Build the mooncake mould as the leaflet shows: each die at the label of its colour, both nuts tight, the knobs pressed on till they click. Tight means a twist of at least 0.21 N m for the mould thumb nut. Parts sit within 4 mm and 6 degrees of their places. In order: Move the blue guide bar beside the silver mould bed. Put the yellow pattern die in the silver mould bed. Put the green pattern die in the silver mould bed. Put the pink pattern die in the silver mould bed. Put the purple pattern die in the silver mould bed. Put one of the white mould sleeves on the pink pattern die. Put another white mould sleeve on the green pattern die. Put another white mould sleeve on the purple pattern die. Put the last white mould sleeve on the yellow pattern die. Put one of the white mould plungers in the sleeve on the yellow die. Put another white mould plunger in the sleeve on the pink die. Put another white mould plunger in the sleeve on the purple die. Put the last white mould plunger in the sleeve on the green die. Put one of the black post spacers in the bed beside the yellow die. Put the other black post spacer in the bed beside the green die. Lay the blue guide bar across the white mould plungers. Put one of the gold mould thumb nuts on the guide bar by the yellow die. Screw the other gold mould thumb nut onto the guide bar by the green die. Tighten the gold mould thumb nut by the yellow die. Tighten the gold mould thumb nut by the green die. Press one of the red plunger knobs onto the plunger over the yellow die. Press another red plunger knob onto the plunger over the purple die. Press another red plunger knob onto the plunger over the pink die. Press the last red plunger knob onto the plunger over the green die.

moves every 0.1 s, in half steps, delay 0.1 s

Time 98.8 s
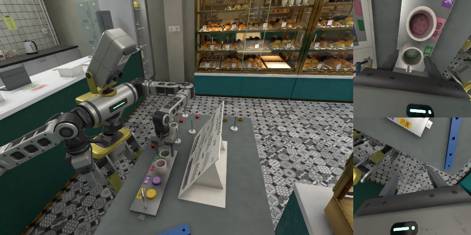C532 R422624359504600502544500410077e355593338 L477658420500600500403500523068e508600485

R548504596508482491500e563456492 L515442554498504501509
R549508598506482492500 L522454575496506501500
R547510598505482490500 L525466589494508502500
R547514598508482491500 L527474596492514502500
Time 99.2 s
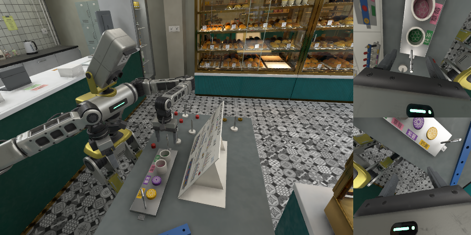C532 R433625380509599506556500417077e370583336 L481646431500600498403500525077e510595498

R548516596508482491500 L528478598492518502500
R548518596508482491500e597466519 L528484600490518503500
R546520596508482491500e599470527 L526488601489520506500
R546520596508482491500e602478534 L519494599489520506500
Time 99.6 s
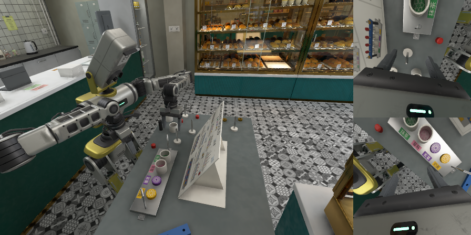C532 R443629401514598512567500425077e391575338 L487641453497600491407501537077e507596527

R549520598510482492500e600486541 L511502597491520505500
R549520598510482492500e598492548 L499506599491520505500
R548520596508482493500e593496554 L487510601490520508500
R546518596508482493500 L476512600490518508500
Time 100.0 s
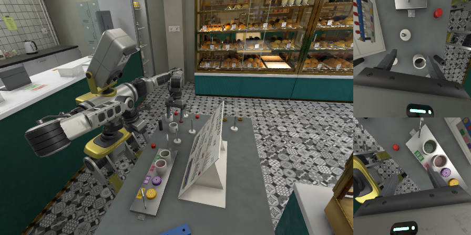C532 R455634426516596521577500437077e419571351 L489641478490598483415501552077e484599561

R546520596508482493500 L469514600492518507500
R548520596510482492500 L466514602492520507500
R548522596510482492500 L465516600492520507500e364504548
R546524596508482493500 L468522595494516506500e373508531
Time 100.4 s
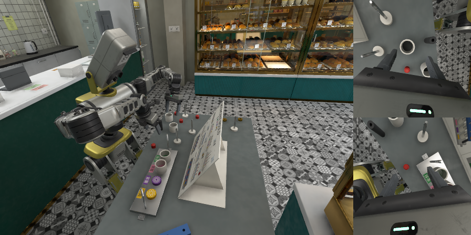C532 R464638444517595528585501447077e432573361 L483643497483596478422501563077e462599574

R545528595509482495500 L472530589496512506500e389502515
R547530592509482495500 L478538574497508505500e414500507
R547534592509484495500 L484540554499506503500
R547536592511484494500 L492534532
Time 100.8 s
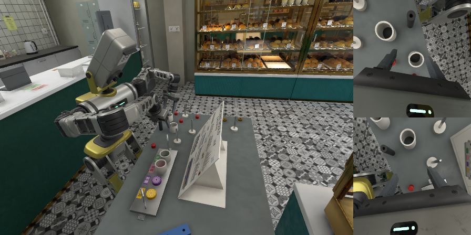C532 R474645468515592537592501460077e448582381 L476651518476594475429501570077e434600579

R544534589511484494500 L497526516
R537534576509486495500 L499514504
R532532561505488496500
R524524541503492497500
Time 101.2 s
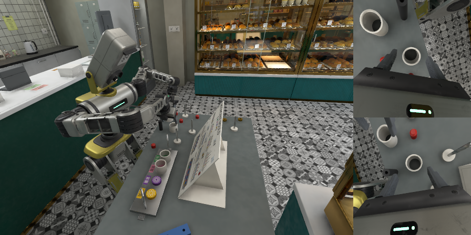C532 R482651484513589544595501470077e453590392 L476656521476594475429500571077e432599579

R513516521503496497500
R507508508
hold
hold
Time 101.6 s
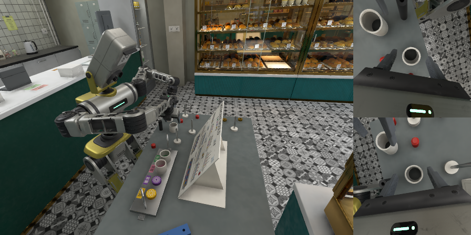C532 R485655491512588546597500474077e454595398 L475655521476594476429500571077e432599579

hold
R502508499
R503516501
R503524501
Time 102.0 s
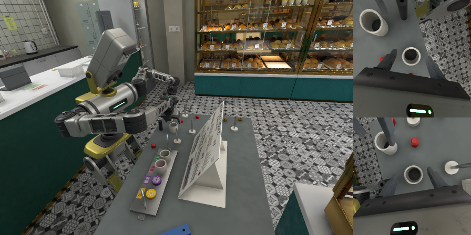C532 R485657491513588546597500474077e455596398 L475655521476594476429500571077e432599579

R504532501
R503534501
R500532500
R500520500
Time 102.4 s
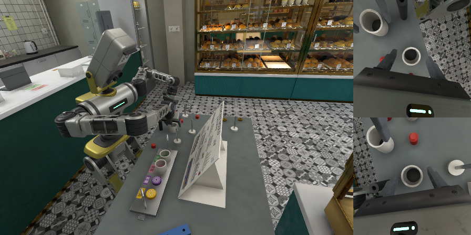C532 R486663491513588546597500474077e455598399 L476655521476594476429500571077e432599579

R500512500
hold
hold
R500500500500500500463
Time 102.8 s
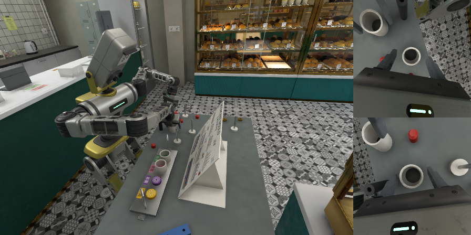C532 R486665491513588546597500474077e455600400 L476655521476594476429500571077e432599579

hold
hold
hold
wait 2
R500488500
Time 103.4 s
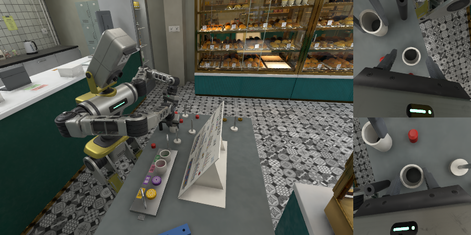C532 R486666491513588546597500474054e455600400 L476655521476594476429500571077e432599579

R499474496
R498456486
R496440474
R495426458
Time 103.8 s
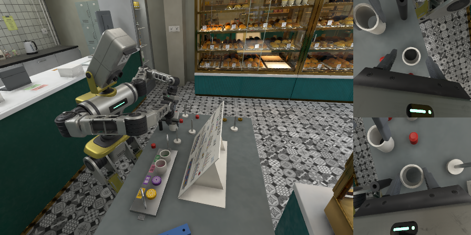C532 R486658489513588546597500474054e454595396 L476655521476594476429500571077e432599579

R492420444
R490420432
R488424424501498502500
R487428420e464464428
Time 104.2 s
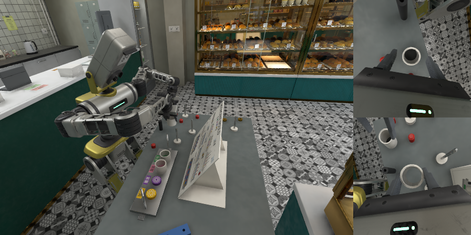C532 R484641476513588547597500474054e449587381 L476655521476594476429500571077e432599579

R487434416e461470431
R486440410498498501500
R484448406
R485458402
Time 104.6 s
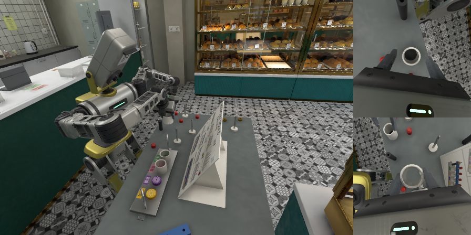C532 R480626456512588547597500475054e439582365 L476655521476594475429500571077e432599579

R486470397
R485486396
R483502396501498502500
R483520396
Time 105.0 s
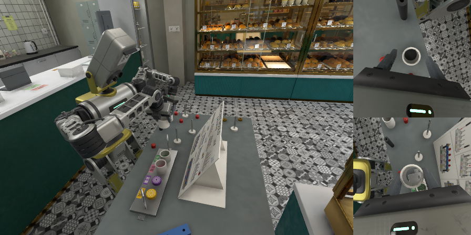C532 R477621434512588547597500475054e425585350 L475655521476594475429500571077e432599579

R484534398e430530447
R485544402
R486548404498498501500
R486552404
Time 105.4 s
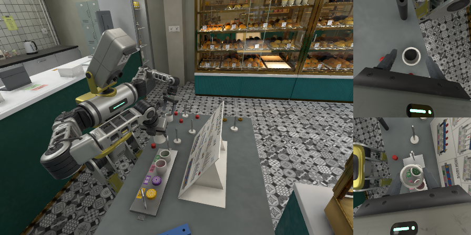C532 R473629412511587547597500476054e410592340 L475655521476594476429500571077e432600579

R487554408
R488562418500500500500
R488568430
R492568450
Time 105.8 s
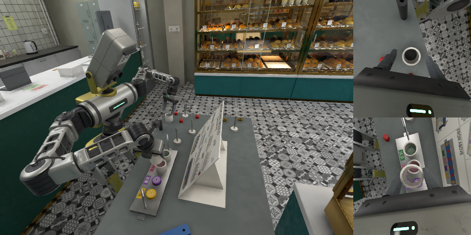C532 R470640394511588547597500477054e400599336 L475655521476594476429500571077e432600579

R496562470
R498548486e491512499
R499532496
R500514500
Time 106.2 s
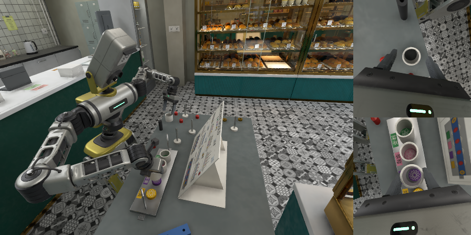C532 R469653387511588547597500477054e395604335 L476655521476594476429500571077e432599579

hold
hold
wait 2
R500504500 L500506500
R502508499 L500514500
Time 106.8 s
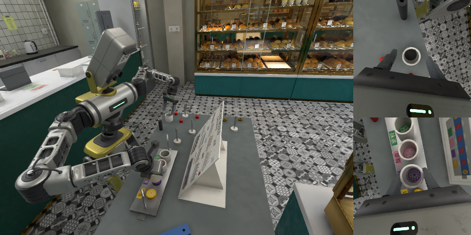C532 R469655387511588547597500477054e395604335 L476656521476594476429500571077e432599579

R503514501 L501526502e503508501
R501518502 L501534502
R501518502 L500534500
R500516500 L498530501
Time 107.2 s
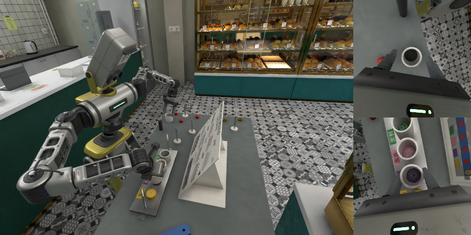C532 R469658387511588547597500477054e396606335 L476662521476594476429500571077e433600579

R500516500 L500520500
R500514500 L502510499
R500512500 L500504500
R500508500
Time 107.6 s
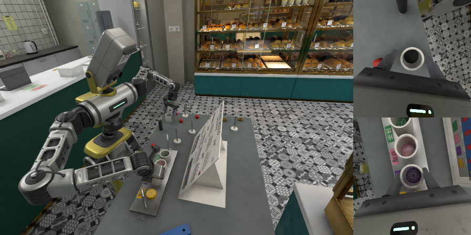C532 R469661387511588547597500477054e396607335 L476665521476594476429500571077e434599579

R500504500
hold
L500500500500500500463
hold
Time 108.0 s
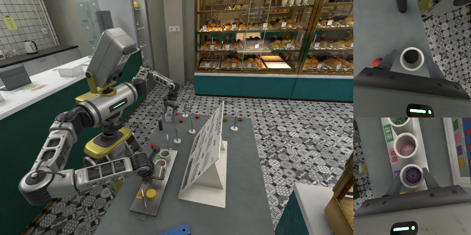C532 R469662387511588547597500477054e396607335 L475666521476594476429500571077e433599579

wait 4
R500500500
hold
hold
hold
R500500500500500500514 L502490499
L501476497
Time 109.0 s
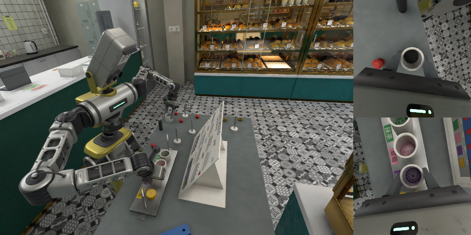C532 R469662387511588547597500477054e396607335 L475666521476594476429500571054e433599579

R500490500 L504458486500498500500
R500478500 L510444472500496500500
R496458495498502501500 L516438451500496500500
R489442491496506501500 L520440432500494500500
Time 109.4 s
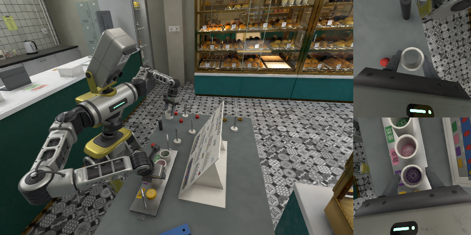C532 R469659387511588547597500477068e395605335 L477655517477594475428500569054e439599579

R477434482494512502500 L524446419501492502500
R466436473490518503500 L527454409498490501500
R455446464489524504500 L530456404498490501500
R446454457487530506500 L529456402498490501500
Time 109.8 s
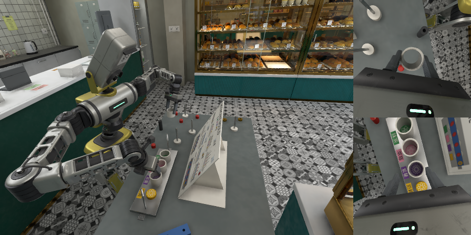C532 R464646383514590541595500468068e390600334 L482645501478594475424500565054e456599576

R443460453486532509500 L529456402500490500500
R442466451484532509500 L528458405500488500500
R440466452486532509500 L519458403497488499500
R438464453487532511500 L508460403497490499500e582480421
